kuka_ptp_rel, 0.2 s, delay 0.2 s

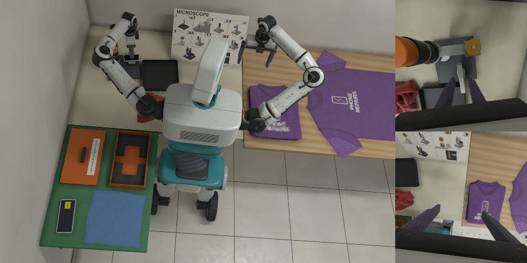R joints 152 43 -122 102 -46 98 -131, 377 -227 362, 0 0 -100, 0 -100 0, 128. L joints 108 51 -119 71 -74 79 -59, 542 405 107, 0 0 -100, 97 25 0, 36. Torso joints 338. Base. Camera -817 94 1789, 48 -5 -88, 8 -99 10

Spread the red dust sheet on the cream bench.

R: PTP_REL {A1 -0.04, A2 0.02, A3 -0.02, A4 -0.04, A5 -0.03, A6 0.00, A7 -0.05}
L: PTP_REL {A1 3.02, A2 3.38, A3 0.34, A4 11.44, A5 -1.34, A6 0.75, A7 8.15}
